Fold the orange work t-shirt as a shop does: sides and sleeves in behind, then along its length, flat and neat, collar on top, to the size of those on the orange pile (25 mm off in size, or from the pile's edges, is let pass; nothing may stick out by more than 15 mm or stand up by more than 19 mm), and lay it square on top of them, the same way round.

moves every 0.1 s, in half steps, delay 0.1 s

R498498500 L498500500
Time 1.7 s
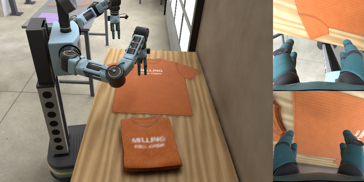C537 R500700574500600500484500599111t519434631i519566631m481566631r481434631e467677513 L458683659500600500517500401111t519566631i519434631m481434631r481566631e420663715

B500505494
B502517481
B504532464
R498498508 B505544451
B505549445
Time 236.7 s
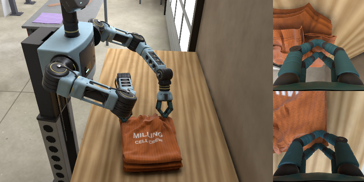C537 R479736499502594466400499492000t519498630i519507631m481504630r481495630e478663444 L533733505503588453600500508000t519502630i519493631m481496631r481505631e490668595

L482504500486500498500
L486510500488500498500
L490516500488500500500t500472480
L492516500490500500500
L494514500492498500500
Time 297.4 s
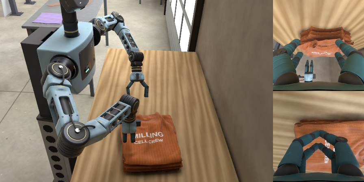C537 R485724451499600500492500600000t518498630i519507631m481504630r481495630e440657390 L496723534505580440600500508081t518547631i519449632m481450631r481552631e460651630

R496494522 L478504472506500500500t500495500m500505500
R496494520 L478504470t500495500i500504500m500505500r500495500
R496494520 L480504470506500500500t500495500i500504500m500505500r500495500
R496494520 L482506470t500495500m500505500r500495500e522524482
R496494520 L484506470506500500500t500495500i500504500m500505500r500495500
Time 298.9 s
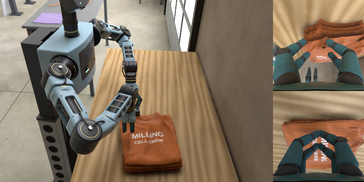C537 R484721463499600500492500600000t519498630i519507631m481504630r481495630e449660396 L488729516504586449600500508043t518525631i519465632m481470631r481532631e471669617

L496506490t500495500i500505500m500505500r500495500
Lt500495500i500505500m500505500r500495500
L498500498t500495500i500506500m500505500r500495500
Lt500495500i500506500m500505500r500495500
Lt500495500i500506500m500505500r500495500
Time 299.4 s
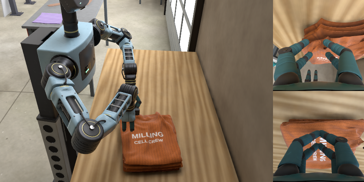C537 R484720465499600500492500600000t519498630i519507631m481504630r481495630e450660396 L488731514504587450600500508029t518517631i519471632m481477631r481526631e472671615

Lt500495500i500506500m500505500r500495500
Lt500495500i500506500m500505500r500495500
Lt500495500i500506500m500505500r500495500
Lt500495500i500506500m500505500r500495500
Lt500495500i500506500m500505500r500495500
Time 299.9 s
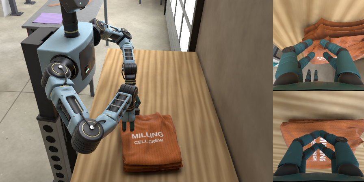C537 R484720465499600500492500600000t519498630i519507631m481504630r481495630e450660396 L488731513504587450600500508014t518510631i519480632m481484631r481519631e472671615

Lt500496500i500506500m500505500r500495500
Li500506500m500505500r500495500
L500500500i500506500m500505500r500495500
L500504498i500506500m500505500r500495500
L504508496i500506500m500505500r500495500
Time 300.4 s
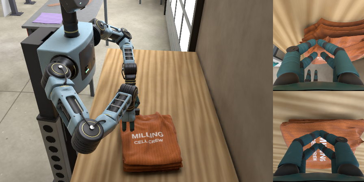C537 R484720465499600500492500600000t519498630i519507631m481504630r481495630e450660396 L488731514504587450600500508000t518504631i519488632m481491631r481512631e472671615

L506512492i500506499r500495500
L510512490i500506499r500495500
L512512490t500491496i500514493m500513494r500487494
L514512490t500481490i500528483m500527483r500474484
L516510488t500476484i500535474m500534474r500467475
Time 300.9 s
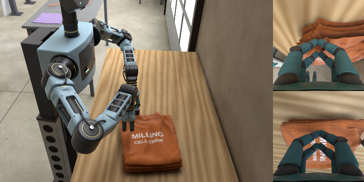C537 R484720465499600500492500600000t519498630i519507631m481504630r481495630e450660396 L489733512504587450600500508000t518505631i519493632m481494632r481507632e473672613

L518510488t500470478i500541464m500541463r500460465
L518508488i500541463
L518510490m500540464
L516510492
L512510494
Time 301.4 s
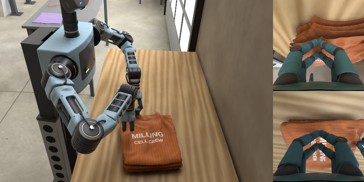C537 R484720465499600500492500600000t519498630i519507631m481504630r481495630e450660396 L493736510504587450600500508000t518502630i519493631m481496631r481505631e475674610

L506510494
hold
hold
hold
hold
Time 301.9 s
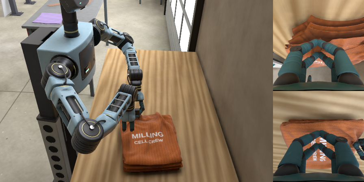C537 R484720465499600500492500600000t519498630i519507631m481504630r481495630e450660396 L495737509504587450600500508000t518502630i519493631m481496631r481505631e475675609

hold
L498502500
L498502502
L496502504
L494500508
L492500510
L490502512
L488502512t500474482i500539468m500537468r500464470
L488502512t500479487i500533477m500531477r500470478
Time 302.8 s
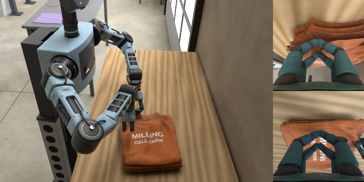C537 R484720465499600500492500600000t519498630i519507631m481504630r481495630e450660396 L494737510504587450600500508000t518502630i519493631m481496631r481505631e474675610

L490502514t500480488i500531479m500529479r500472480
L490500514t500478486i500534475m500533476r500468477
L490500512t501475483i500537470m500536471r500465472
L492502510t501473480i500540466m500539466r500462468
L494502508t500472479i500541463m500540464r500461465
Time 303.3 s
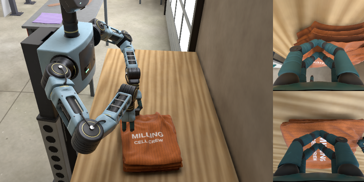C537 R484720465499600500492500600000t519498630i519507631m481504630r481495630e450660396 L492737513504587450600500508000t518502630i519493631m481496631r481506631e473674613

hold
hold
Lt500474482i500539468m500537468r500464470
Lt501472480i500542464m500540464r500461466
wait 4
R498500504 L496492502
R498500508 L496482504
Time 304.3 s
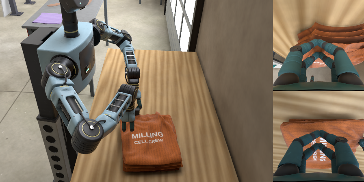C537 R484720465499600500492500600000t519498630i519507631m481504630r481495630e450660396 L492738513504587450600500508000t519502630i519493631m481496631r481505630e472673613

R498500514 L498468504t500474482i500540467m500538468r500463469
R498498518 L502460506t500473481i500540466m500538466r500462468
R496498524 L514458508t500472480i500542464m500540464r500461466
R496498526 L528458510
R496500530 L548464509t500473480
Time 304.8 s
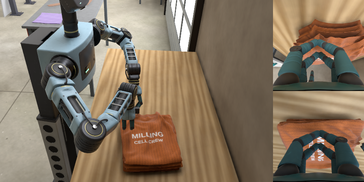C537 R483720468499600500492500600000t519498630i519507631m481504630r481495630e452661398 L493731515504587450600500508000t519502630i519493631m481496631r481505630e472671615

R496500530 L566466509i500542463
R496500530 L578474507
R496500528 L582478503
R496500528 L578486501
R496500528 L574492497
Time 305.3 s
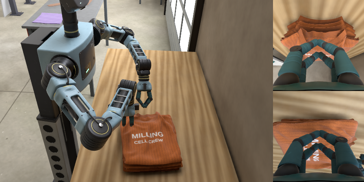C537 R483720474499600500492500600000t519498630i519507631m481504630r481495630e456663402 L507725516504587450600500508000t519502630i519493631m481496631r481505630e476668614

R496498528 L570496495
R494498530 L568500491
R494498530 L568502489
R496500530 L568504487
R496500526 L564506485e530502462
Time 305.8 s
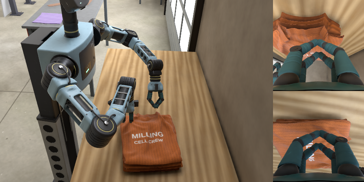C537 R482720480499600500492500600000t519498630i519507631m481504630r481495630e460665407 L523725515503587450600501507000t519502630i519493631m481496631r481505630e481669608

R496500522 L556508485
R496500518 L544508487
R496500514 L532508490
L518504494
hold
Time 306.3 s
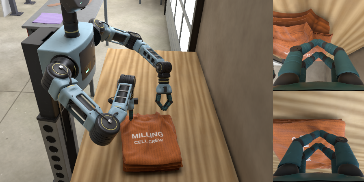C537 R482720484499600500492500600000t519498630i519507631m481504630r481495630e463666410 L533727512503587450600500507000t519502630i519493631m481496631r481505630e486669601

hold
R498498500
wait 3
R498500496500496500500 L498500498
R496500492500490500500 L500500496
R496502488500484500500e496488488 L500500492
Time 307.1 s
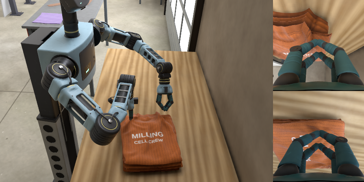C537 R482720485499600500492500600000t519498630i519507631m481504630r481495630e463666411 L534727512504587450600500508000t519502630i519493631m481496631r481505630e487670601

R496502484500478500500 L500498490
R496504478500470500500 L500500488
R496504474500464500500 L502500488
R496506468500458500500 L502502486
R496506466500456500500 L502502486
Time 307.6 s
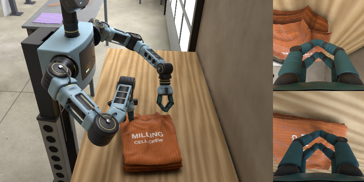C537 R482721481499600500475500597000t519498630i519507631m481504630r481495630e461664408 L535727510504587450600500508000t519502630i519493631m481496631r481505630e487670599

R496506466500454500500 L502502484
R494506466500454500500 L502502486
R496506466500454500500 L502504488
R496506466500454500500 L502504488
R496506466500452500500 L500504488
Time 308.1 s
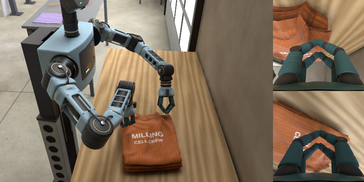C537 R481723474499600500445499583000t518498630i519507631m481504630r481495630e457661402 L535728507504587450600500508000t519502630i519493631m481496631r481505630e489671596

R496508466500452500500 L500504488
R496508466500452500500 L500506490
R496508466500454500500 L500506490
R496506466500454498500 L500508490
R498506466500454498500 L498510492
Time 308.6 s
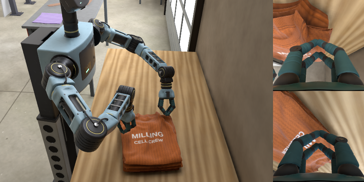C537 R481724466499600501418499557000t519498630i519507631m481504630r481495630e451658396 L536730504504587450600500508000t519502630i519493631m481496631r481505630e489672593

R498506466500452500500 L498512494
R498508468500452500500e484482486 L498512494t500472480
R498508466498452500500 L498512496
R500508468500454500500 L498514498
R500506468500456500500 L498514500
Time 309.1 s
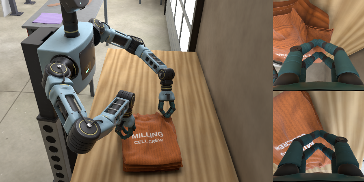C537 R481726460499600500404499529000t519498630i519507631m481504630r481495630e447655393 L536732503504587450600500508000t519502630i519493631m481496631r481505630e490673592

R500506470500458500500 L498512500
R500506474500464500500 L498510500t500476484i500537471m500535472r500466473
R500506478500468500500 L498508502t500481489i500530480m500528480r500473482
R500504484500476500500 L498506502t500486493i500523487m500521487r500480488
R500502488500482498500 L498504502
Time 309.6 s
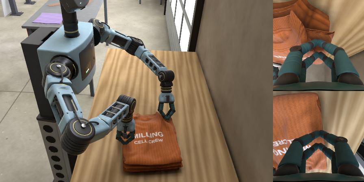C537 R481727454499600501400499501000t519498630i519507631m481504630r481495630e443653390 L536735503504587450600500508000t519502630i519493631m481496631r481505630e489674591

hold
R498500496498494500500
hold
hold
R498500502500500500500
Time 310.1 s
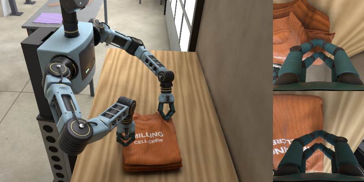C537 R482728452499600500400499492000t519498630i519507631m481504630r481495630e442653390 L536735503504587450600500508000t519503631i519493632m481496631r481506631e489674591

L498500500
L498500502
L498500504
L500500508
L500500510
L502500510
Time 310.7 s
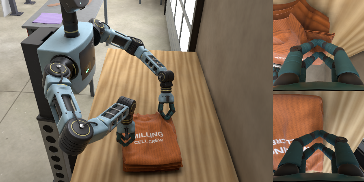C537 R482728452499600500400499492000t519498630i519507631m481504630r481495630e442653390 L536735503504587450600500508000t519503631i519493632m481496631r481506631e489674591

L502500510
L502500510
L500500510
L500500508
hold
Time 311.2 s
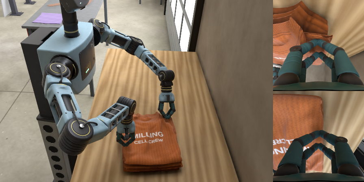C537 R482728452499600500400499492000t519498630i519507631m481504630r481495630e442653390 L537735505504587450600500508000t519503631i519493632m481496631r481506631e489674593

hold
hold
R498500500 L498494502
L498488502
R500504498 L498482502
R500506498 L498476500
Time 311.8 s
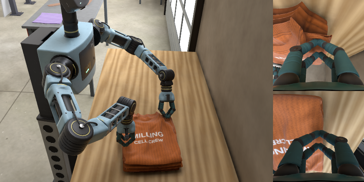C537 R482728452499600500400499492000t518498630i519507631m481504630r481495630e442653390 L537735506504587450600500508000t519503631i519493632m481496631r481506631e489673593

R500508496 L498472500506500500500
R498510496 L498470500514500500500t500484491i500525484m500523485r500477486
R498512496 L498474498522500502500t500481489i500529481m500527482r500473483
R498512498 L498480498526500502500t500478486i500533476m500531477r500469478
R498512498 L492488498530500502500t500476484i500536472m500534473r500466474
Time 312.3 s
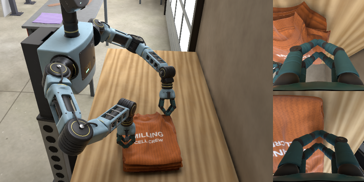C537 R482730451499600500400499492000t519498630i519507631m481504630r481495630e442654390 L537729506503591459600500508000t519503630i519493632m481496631r481506631e492670591

R498512500 L484492498530500502500t500476483i500538470m500536471r500465472
R498512500 L476496498532500502500t500473479i500542463m500540464r500461465
R498512500 L470498500532500502500
R498512500t500529479 L468502500532500502500r500461466
R498512500 L472508500530500502500t500474481
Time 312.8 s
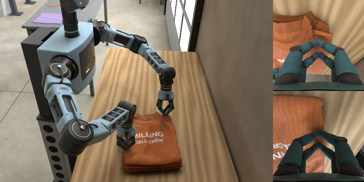C537 R482733451499600500400499492000t519498630i519507631m481504630r481495630e442655390 L533729506502598478600500508000t519502629i519493632m481496631r481505630e495668586

R498512502 L476514500532500502500
R498512502 L482520498530500502500
R500512502 L490522500524500502500
R500512500 L494524500514500502500
R498510502 L496524502
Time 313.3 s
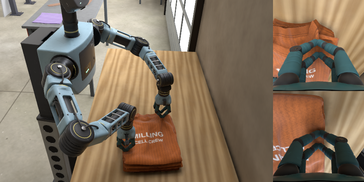C537 R482736451499600500400499492000t518498630i519507631m481504630r481495630e442656390 L529732506500600498600500508000t519502629i519493632m481496631r481505630e497667577

R498508502 L498522502502500500500t500473480
R498506502 L498518502
R498506502 L498512502
Lt500475483i500540467m500538468r500463470
Lt500479487i500534475m500532476r500469478
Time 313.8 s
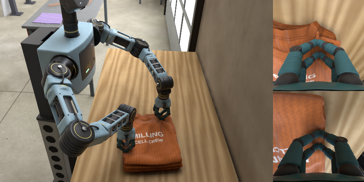C537 R482737451499600500400499492000t519498630i519507631m481504630r481495630e443656391 L529736506500600500600500508000t519502629i519493632m481496631r481505630e497668574

Lt500485491i500527483m500524484r500477485
Lt500487493i500523486m500521487r500480488
hold
hold
hold
hold
L500500502
L500500504
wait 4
L498500502
R498504500 L498504500
L498506500
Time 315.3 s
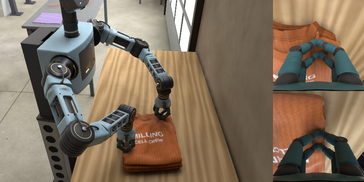C537 R482737451499600500400499492000t519498630i519507631m481504630r481495630e443657391 L529736506500600500600500508000t519502630i519492632m481496631r481506630e497668575

R498506502 L498508500
L498508502
R498506502 L498510502
Lt500485492i500526485m500523486r500477487
R498506500 Lt500482490i500530481m500527482r500473483
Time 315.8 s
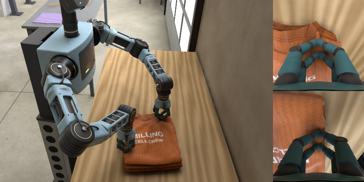C537 R482738451499600500400499492000t519498630i519507631m481504630r481495630e443657391 L529738506500600500600500508000t519502630i519492632m481496631r481506630e497669574

L500506502t500479488i500533477m500531478r500469479
R498508500 L500508502t500476484i500537472m500534473r500466474
Lt500474482i500540468m500537469r500463470
Lt500472479i500542463m500540464r500461466
hold
Lt500473480
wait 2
R498500500 L498502502
R498492500 L498494502
R498480502 L500484502
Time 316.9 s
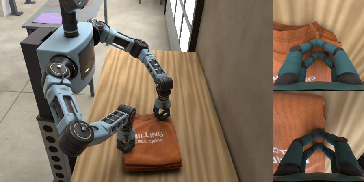C537 R482738451500600500400500492000t519498630i519507631m481504630r481495630e443657391 L529738506500600500600500508000t519501629i519493631m481497631r481506630e497669574

R498470502 L500472502m500539464
R498466502 L498466502
R498468504 L498466500t500477485i500537471m500534472r500466474
R498474514 L502474494t500482490i500531480m500528481r500473482
R496480526 L510480484t500480488i500533477m500530478r500470479
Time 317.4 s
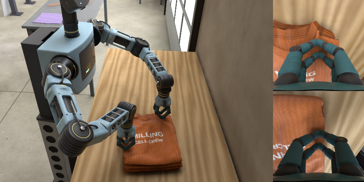C537 R482733451499600500400499492000t519498630i519507631m481504630r481495630e442655390 L529733506500600500600500508000t519501629i519493631m481497630r481506630e497667575

R496486540 L518484472502500500500t500477485i500537472m500534473r500466475
R493488548 L524486464t500475482i500540468m500537469r500463471
R493492554t500527480 L526490462t500473480i500542463m500539464r500461466
R493494556 L526494462
R493502554 L526502462
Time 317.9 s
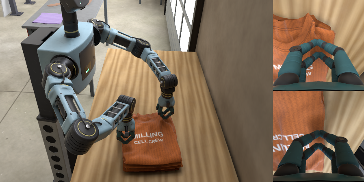C537 R481729459499600500400499492000t519498630i519507631m481504630r481495630e448657394 L534730500500600501600500508000t519501629i519493632m481497630r481506630e499665566

R493508552500500498500 L526508462
R493516544 L520516470
R494522534 L514522478
R496528520 L506528490
R496530510 L502530496t500473480
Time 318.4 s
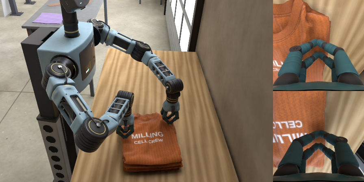C537 R480732468500600500400500492000t519498630i519507631m481504630r481495630e453660399 L539732493499600501600500508000t519501629i519493632m481497630r481506630e498665557

R498528504 L500526500
R498522502t500529479 L498520502
R498514502 L498514502t500477485i500538471m500534472r500466474
Lt500482490i500531480m500528481r500473482
Lt500487494i500524487m500521488r500480489
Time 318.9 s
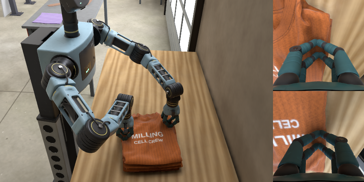C537 R480737469500600500400500492000t519498630i519507631m481504630r481495630e454663400 L539737493500600501600500508000t519501629i519492632m481497630r481506630e497666555

Lt500486493i500526485m500523486r500478487
Lt500482489i500530480m500527481r500473483
Lt500479487i500534476m500531477r500470479
R498502500 Lt500476483i500539470m500536471r500465473
R498504500 L498504502t500474481i500542465m500538466r500462468
L498506502t500473480i500543463m500540464r500461466
R500504500 L498508502
R500506502
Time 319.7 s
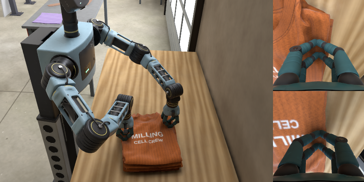C537 R480737469500600500400500492000t519498630i519507631m481504630r481495630e454663400 L539738493500600501600500508000t519501629i519492632m481497631r481506630e497666554

hold
L498508502
R498506500
hold
hold
L498508502
R498506500
hold
hold
Lm500539464
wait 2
R500502500 L498500502
R500498500 L498490502
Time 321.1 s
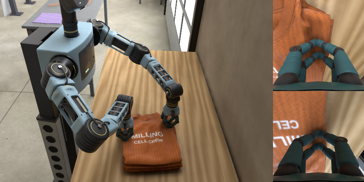C537 R480738469500600500400500492000t519498630i519507631m481504630r481495630e454663400 L539738493500600501600500508000t519501629i519492632m481497630r481506630e497667554

R500490500 L500474502
R498480502 L498460502
R498472502 L496452506494500500500t500475482i500541465m500538467r500462469
R496468502 L496452510488500500500t500480487i500536474m500532476r500468477
R496476502 L496466510t500477484i500539469m500535471r500465473
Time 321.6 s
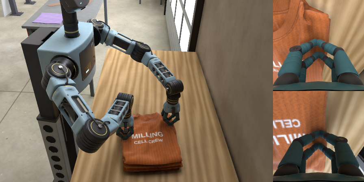C537 R480734469500600500400500492000t519498630i519507631m481504630r481495630e454662399 L539731493500600498600500508000t519501629i519492632m481497631r481506630e499664559

L498482508t500475482i500542465m500538467r500462469
L498494504498500500500t500473480i500543462m500539464r500461466
Lt500475480
Rt500527480
Lt500475481
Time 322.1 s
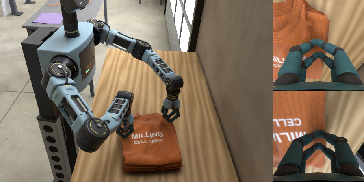C537 R480732469500600500400500492000t519498630i519507631m481504630r481495630e454661399 L539729493501600495600500508000t519500629i519492632m481497630r481506630e499664561

hold
hold
R500498502
R500498504
hold
L498498502
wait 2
R498494502 L492488524490500500500t500480487i500539469m500535471r500465473
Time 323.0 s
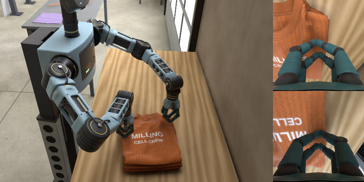C537 R480732469500600500400500492000t519498630i519507631m481504630r481495630e454661399 L539728494500600495600500508000t519500628i519492632m481497630r481506630e499664561

R498490504 L485478548482500498500t500509504i500510496m500506498r500494498
R498488510 L477472574476500498500t500551506i500460503m500455505r500543505
R496488520 L471472590476500498500t500565501i500438498m500437500r500563499
R496490530 L467478594476500500500t500556497i500439497m500438497r500560497
R494492538 L465484590474500500500t500530493
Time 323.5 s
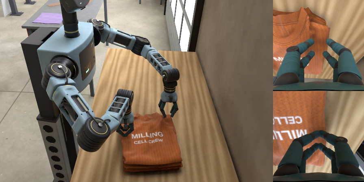C537 R480731470500600500400500492000t519498630i519507631m481504630r481495630e455661400 L536725503502599484600499508054t519540636i519469636m481469637r481532636e498665578

R493494542 L463492582474500500500
R493496544 L461496574474500500500
R495496544 L457498569474500500500
R495498544 L453500565474500500500
R495502542 L449500565476500500500
